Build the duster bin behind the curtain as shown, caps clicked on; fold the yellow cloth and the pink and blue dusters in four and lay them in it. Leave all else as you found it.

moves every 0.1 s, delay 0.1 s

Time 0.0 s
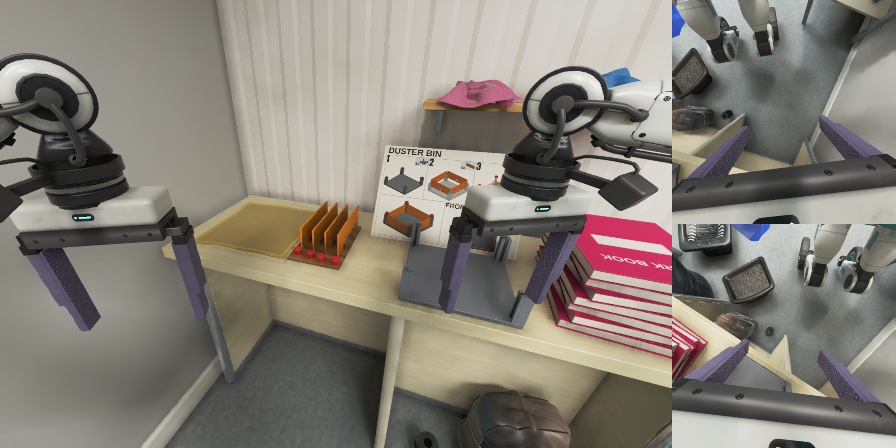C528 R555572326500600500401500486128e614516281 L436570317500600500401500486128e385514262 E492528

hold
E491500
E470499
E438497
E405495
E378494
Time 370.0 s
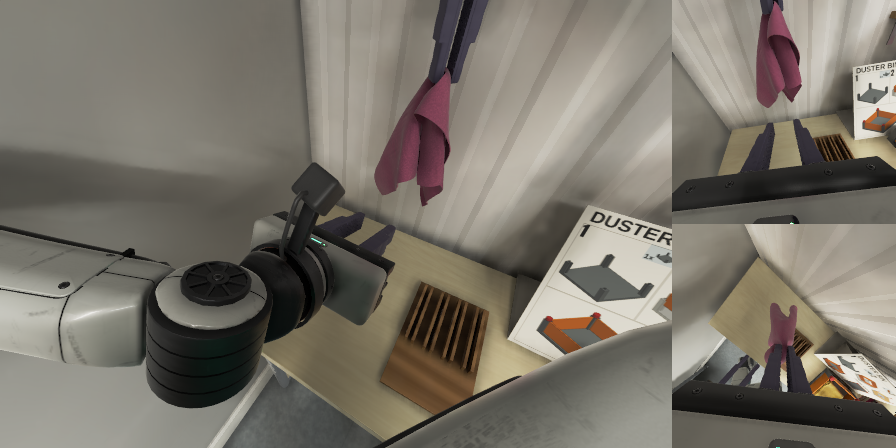C546 R533531347500600500600500506010e588489303 L512571319547547575585500447036e408521270 E478546

hold
hold
hold
hold
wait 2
R500504499500498500500 L498501499499500501500
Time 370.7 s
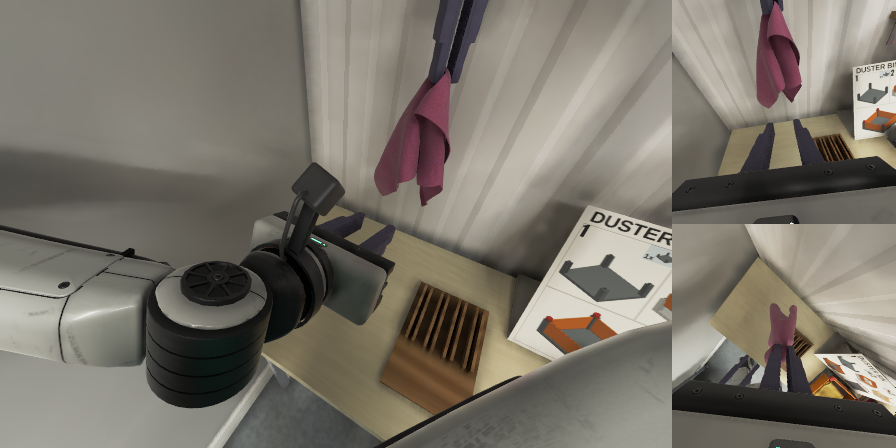C546 R533531347500600500600500506010e588489303 L512570319547547575585500447036e408520270 E478546

R500509498500495500500 L496503498497499501500
R501514497500492500500 L495505496495498502500
R502519497500489500500 L494507495494498503500
R502524496500486501500 L492509494493498504500e502487497
R502528495500484501500 L489510493492497505500
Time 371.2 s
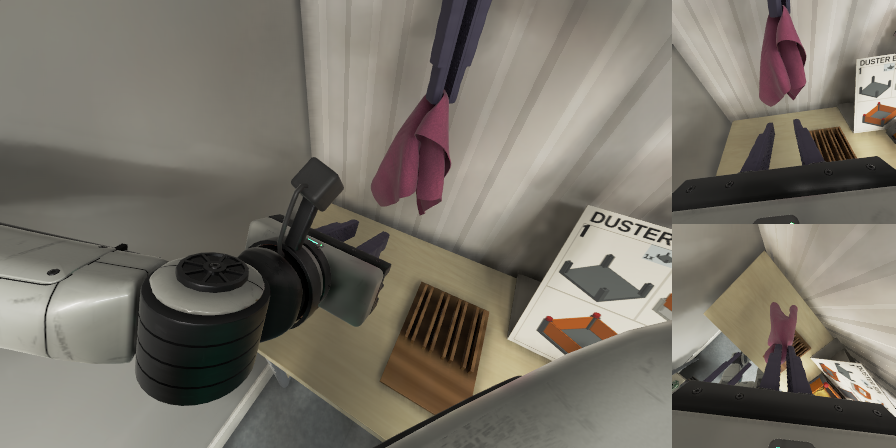C546 R534539346500600500598500520010e591492303 L510573317543554572586499449036e408518270 E478546

R503530494500483500500 L489511492491497505500
R502530494500483500500 L489511492490497505500
R502530494500483500500 L489510493490497505500
R503530494500483500500e510511500 L489510493491497505500
R503530494500483500500 L489511492491497505500
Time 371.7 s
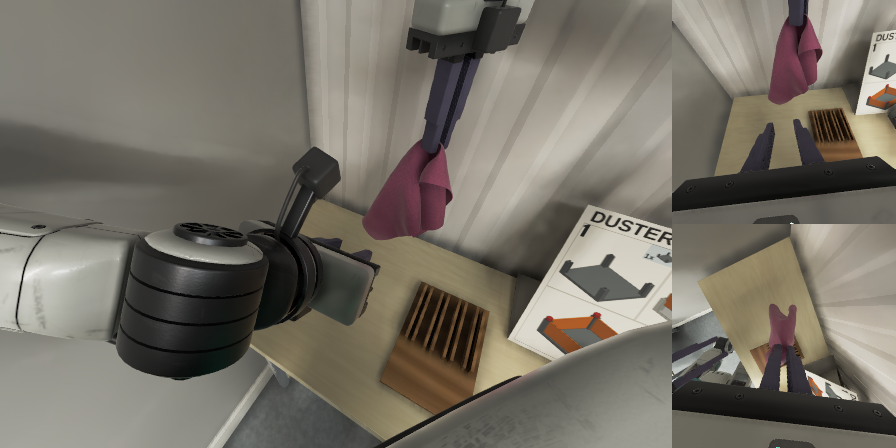C546 R535555342500600500587500550010e598501305 L504579313534570563589499454036e408512268 E478546

R502529495500483500500 L489511492491497505500
R502530495500483500500 L490509493492497505500
R501530495500483500500 L492507495493498504500e503493499
R498530496500485501500 L494506496495499503500
R494529499501488502500 L496504497497499502500
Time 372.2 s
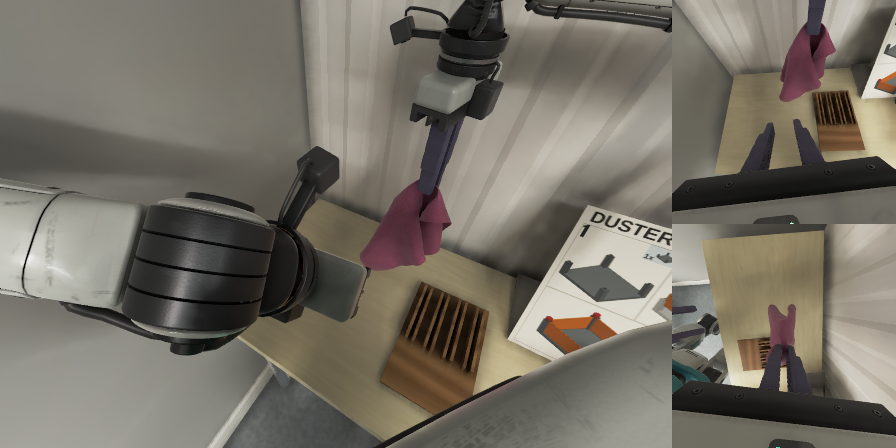C546 R536572340500600500566500575010e602508305 L498584309525581554591500459036e410509267 E478546

R490528502502493503500 L498502498
R486526504502496503500
R483525505502497503500
R481524507503497503500e490502508
R479522510503498503500
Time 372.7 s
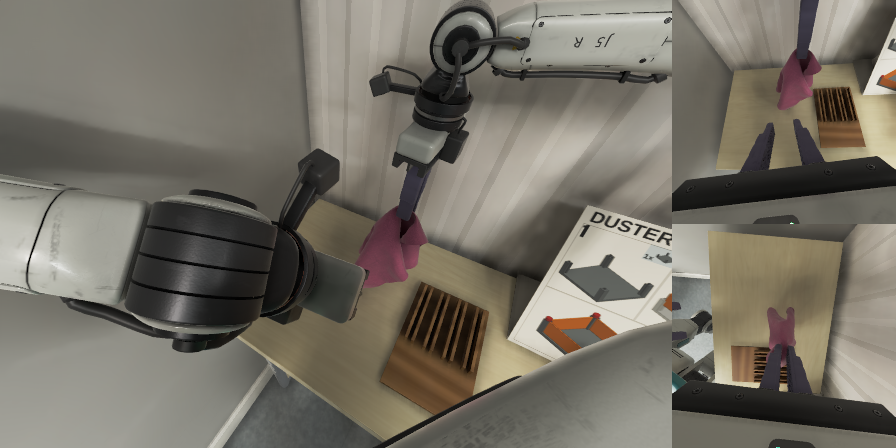C546 R529587341495600503557500582010e601513309 L498585308523582553591500459036e410508267 E478546

R478519512502498504500
R477517513502499504500
R477516513502499503500
R477516513502499503500
R477517513503499503500
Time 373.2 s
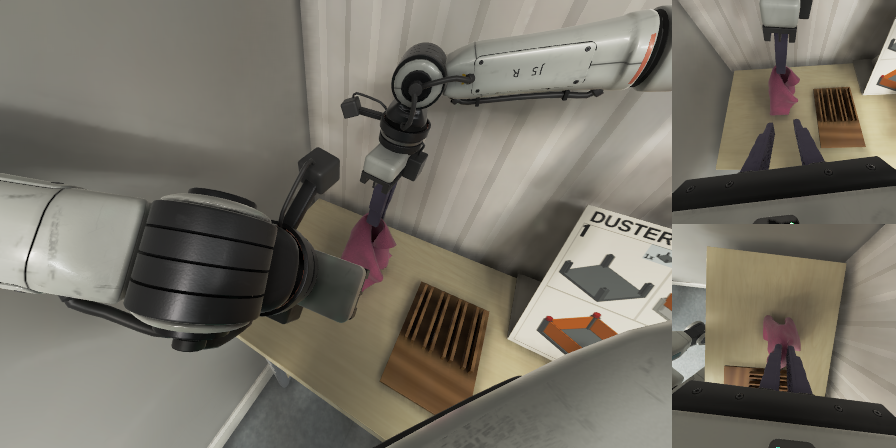C546 R516597348490599506555500584010e592514315 L498584308523582553591500459036e410508267 E478546

R477517513503499503500
R477517513502499504500
R477517513502499504500
R478518513502500503500
R478518512502500503500e480506508
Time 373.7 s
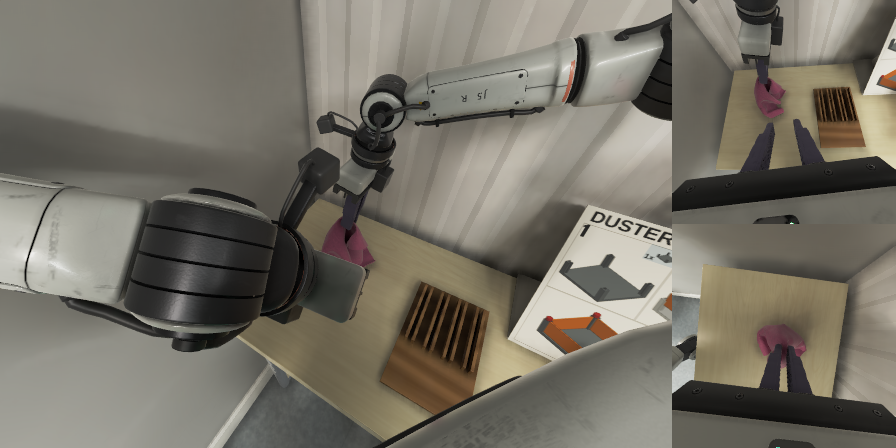C546 R504607355484598510553500585010e582518320 L498584308523582553591500459036e410508267 E478546

R478519512502500503500
R479519512503500503500
R479519513503500503500
R479519512502500503500
R479520512502500503500
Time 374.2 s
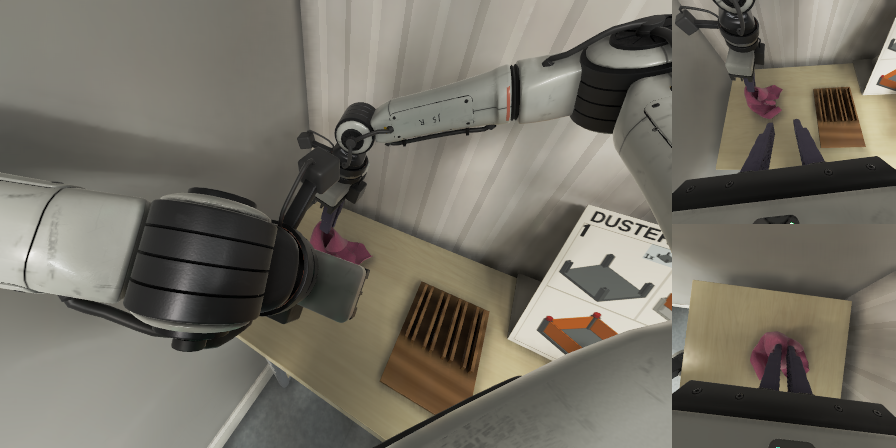C546 R492617362479597513553500585010e571523325 L498584308523582553591500459036e410508267 E478546

R480521511502500503500
R481522511502500503500
R482523510502500503500
R483523510503500503500
R485520509502500503500
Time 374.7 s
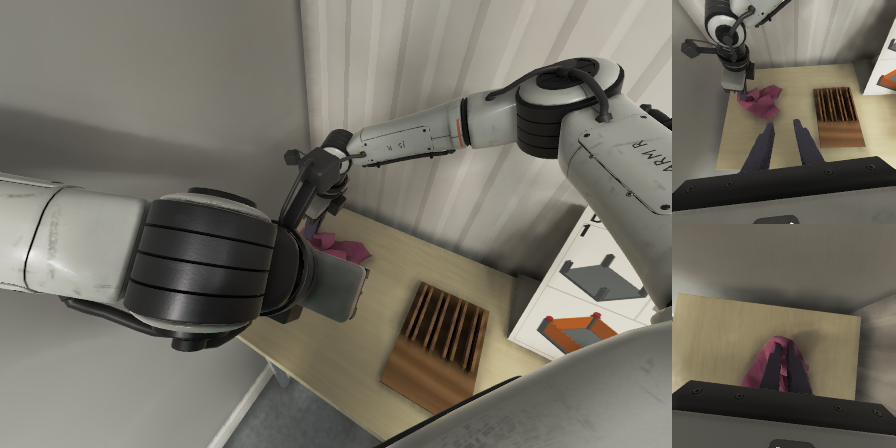C546 R481629367474595516553500585010e561532327 L498584308523582553591500459036e410508267 E478546

R488517507501500502500
R491512505501500502500
R494508503
R496504501501500501500
hold
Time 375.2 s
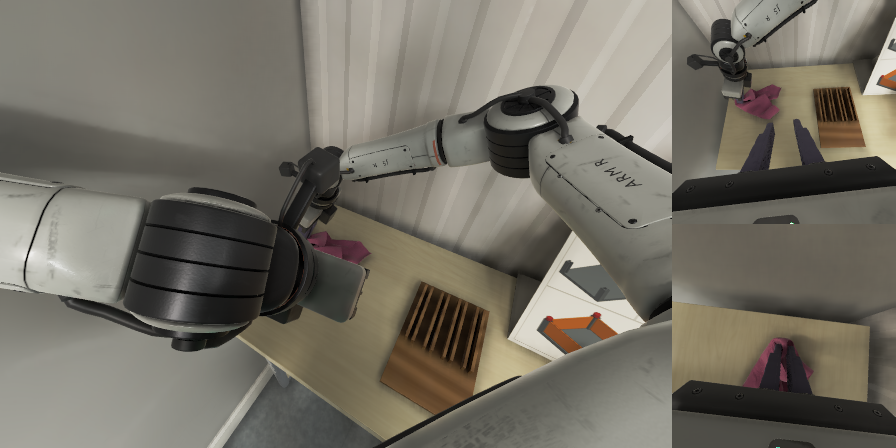C546 R476637370471594518553500585010e555539327 L498584308523582553591500459036e410508267 E478546

hold
R501500501
hold
R500500500500500500524
hold
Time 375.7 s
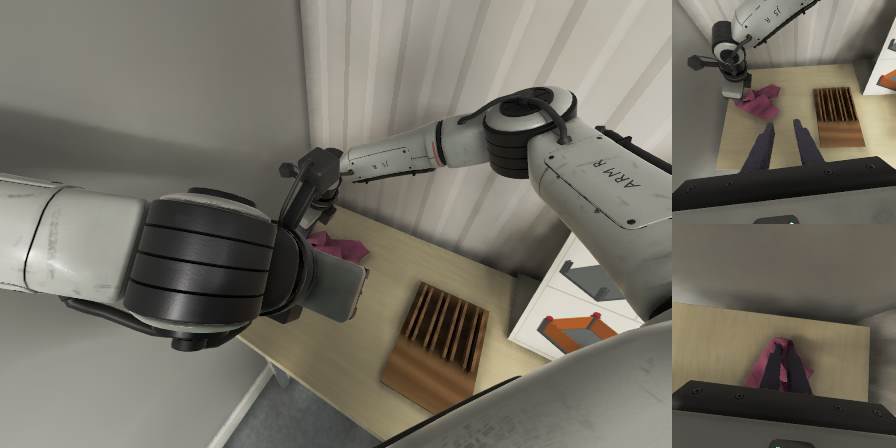C546 R476637370471594519553500585010e555540327 L498584308523582553591500459036e410508267 E478546

hold
hold
hold
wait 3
R502496500500501499500
R504491499499502499500
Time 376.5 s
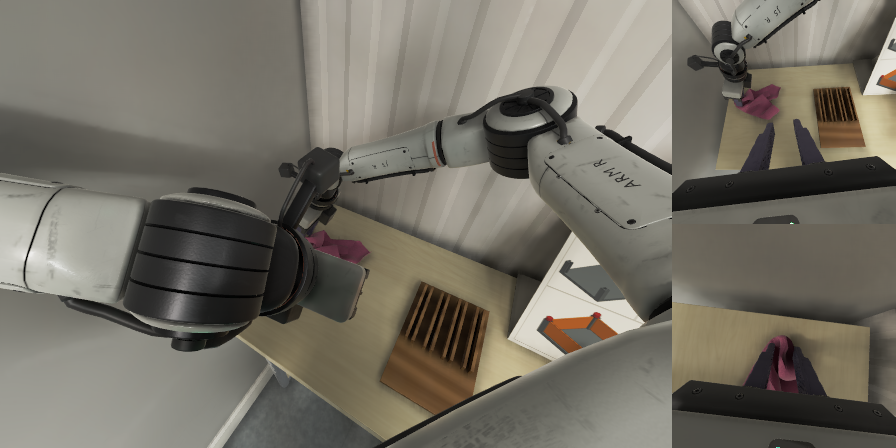C546 R476637370471594519553500585034e555540327 L498584308523582553591500459036e410508267 E478546

R505485497498502498500
R506481496498503498500
R508475495498506497500
R511474494497508496500
R513481495496512496500e501482499
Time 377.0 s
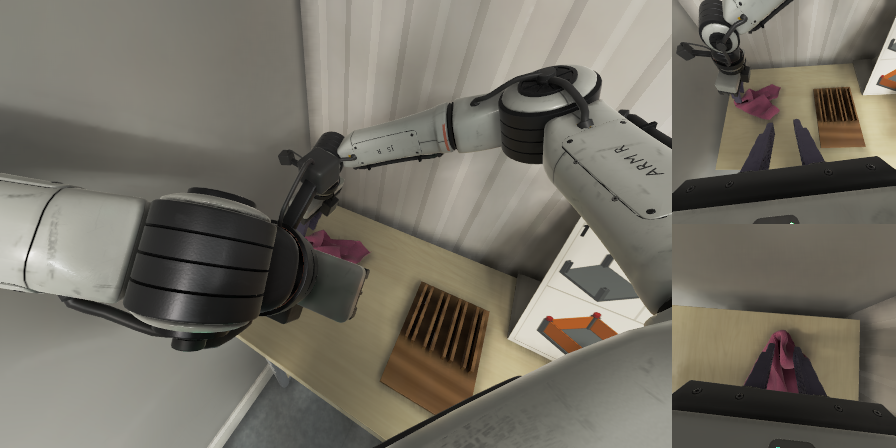C546 R479628369475595518559500581034e558533327 L498584308523582553591500459036e410508267 E478546

R514490496496515497500e500486499
R513496496496516498500
R512498497496517498500
R512498497496517498500
R511498496497517498500
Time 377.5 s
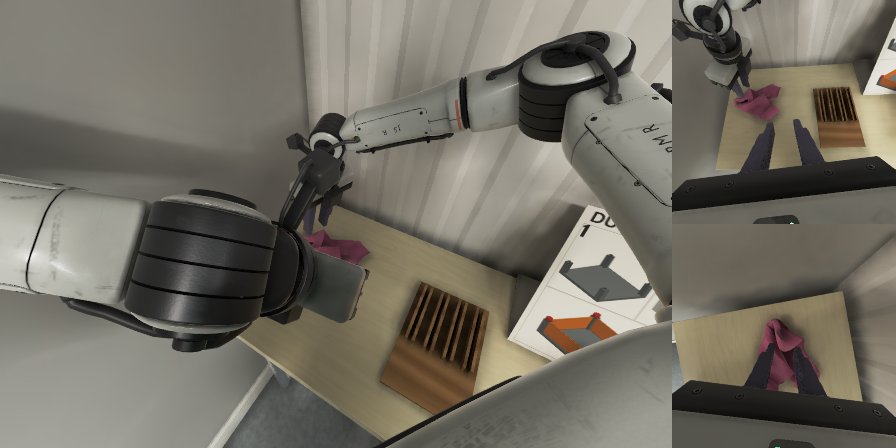C546 R486622367485598516579502562034e559527327 L498585308523582553591500459036e410508267 E478546

R512498496497516498500
R512499497497516498500
R512499497496517498500
R512498496496517498500
R512498496497516498500
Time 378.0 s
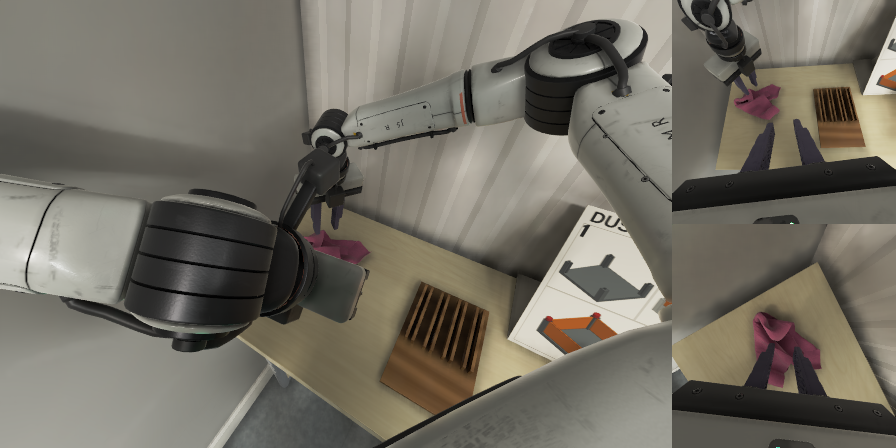C546 R492621365493599513594502534034e559525326 L498585308523582553591500459036e410508267 E478546

R512499496497516498500
R512500496497517499500
R512501497497517499500
R512504496497516499500
R512507496498517500500
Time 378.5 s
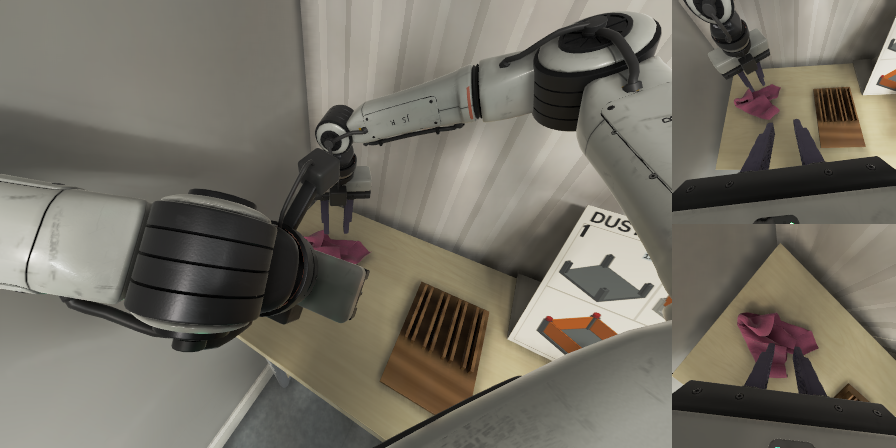C546 R499621363499600509600500503034e561523326 L498585308523582553591500459036e410508267 E478546

R512509496498517501500
R512508496498517501500
R512508496498517500500e510508500
R511508496498516500500
R512508496498516501500
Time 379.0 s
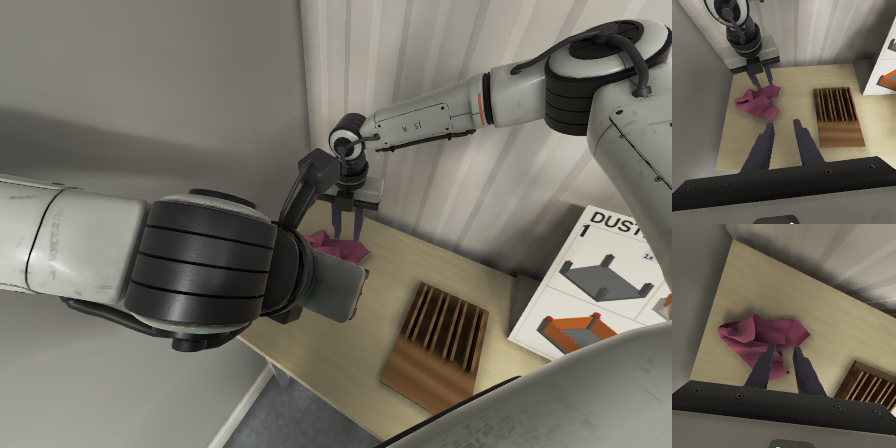C546 R506625361501600505596501470034e565525326 L498585308523582553591500459036e410508267 E478546

R512508496499517501500
R512508496499517500500
R511508496498516500500
R510507496498514501500
R508506497499512501500
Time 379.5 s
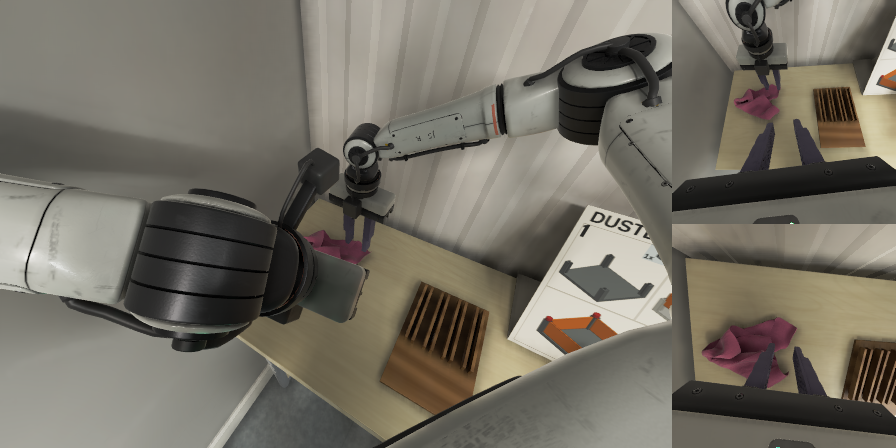C546 R512629358501600502582500442034e570527325 L498584308523582553591500459036e410508267 E478546

R506504498499509500500e507506499
R504503499499506500500e508509499
R502501500
R501500500500501500500
hold
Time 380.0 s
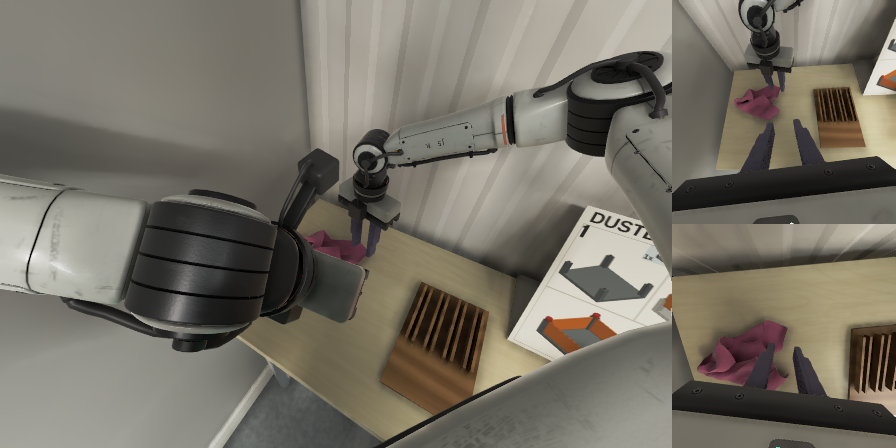C546 R515632357500600500572500431034e574531325 L498585308523582553591500459036e410509267 E478546

hold
R500504501
R501508502500501500500
R501512502500502500500
R501514503500503500500
R501516503500503500500
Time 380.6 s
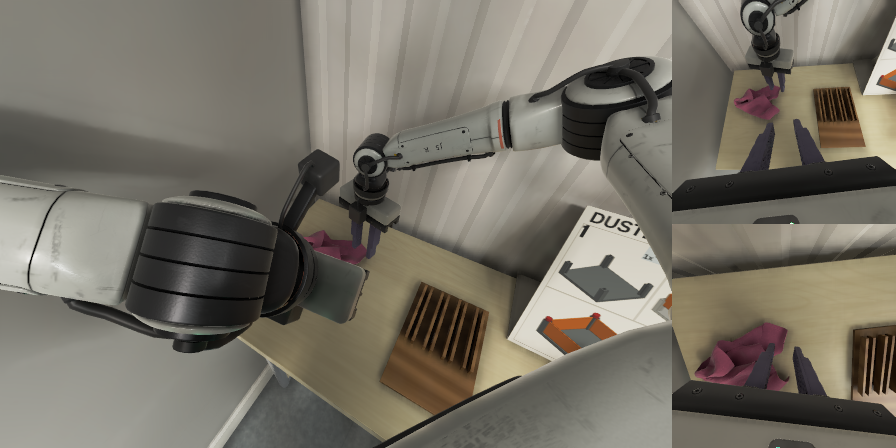C546 R515635358500600500571500429034e573532325 L498585308523582553591500459036e410509267 E478546

R501516503500503500500
R501513503501503500500
R500509502
R500504501
hold
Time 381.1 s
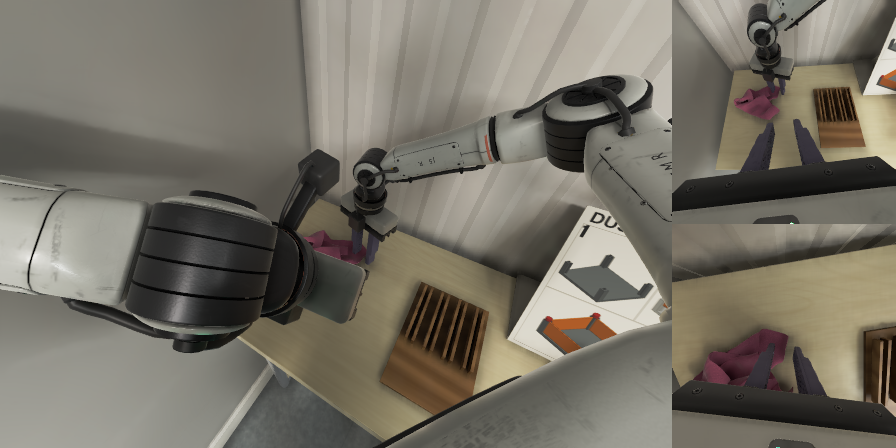C546 R516642359500600500567500426034e571536326 L498585308523582553591500459036e410509267 E478546

hold
R500500500
R500501500
R500502500
R500503500
R500504500
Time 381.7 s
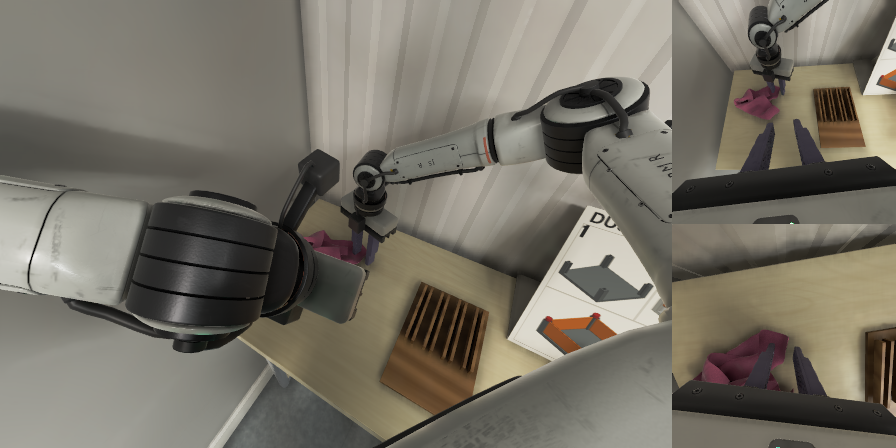C546 R516643360500600500567500426034e571537326 L498585308523582553591500459036e410509267 E478546

R500504500
R500504500
R500504500
R500504500
R500504500
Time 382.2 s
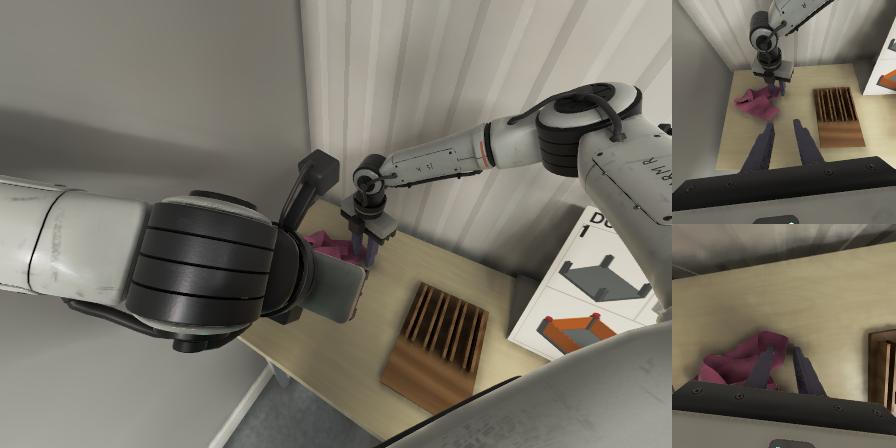C546 R516645359500600500567500426034e571538326 L498585308523582553591500459036e410509267 E478546

R500504500
R500500500
hold
hold
hold
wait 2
